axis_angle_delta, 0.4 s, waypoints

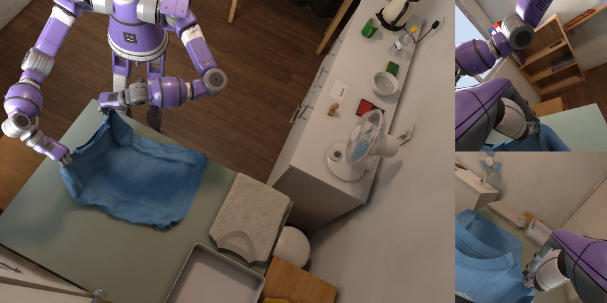R 611 -115 1045, 9 23 -97, 33 91 25, 0, tips 14 39 125, 22 49 125, 6 50 127, -12 47 122. L 361 -25 1045, 0 -18 -98, -4 98 -18, 0, tips 16 -40 125, 21 -51 126, 5 -51 126, -13 -47 122. Base. Camera 1089 324 2426, -41 11 -91, -11 98 16

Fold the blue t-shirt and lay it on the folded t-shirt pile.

right position: 0.0 0.0 0.1; rotation: -0.40 0.86 0.32 0.1; thumb: 0.5 3.8 -2.0; index: -0.3 -2.0 -1.0; middle: -0.1 -1.3 -0.7; ring: 0.0 0.1 0.0
left position: 0.0 0.0 0.1; rotation: 0.66 0.69 0.30 0.3; gripper: 0.0; thumb: 0.4 -3.6 -2.0; index: -0.2 2.3 -1.2; middle: -0.1 1.1 -0.7; ring: 0.0 -0.1 0.0
base: 0.0 0.0 0.0
